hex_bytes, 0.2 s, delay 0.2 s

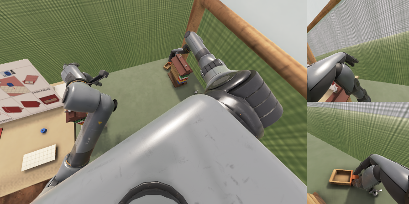R 149 627 651, -33 87 -37, -56 13 82, 2, tips 17 33 125, 25 59 126, 6 44 75, -13 40 67. L -291 360 294, -11 82 56, 78 42 -46, 96, tips 17 13 122, 29 -106 123, 6 -107 125, -18 -107 121. Base. Camera 642, 0 91 42, 100 0 0

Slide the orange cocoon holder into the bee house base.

800800800800800800FFF80081D7F88007E17F68008007F38008007F3800800800800800800000800800800800800800800800800800800800800800800
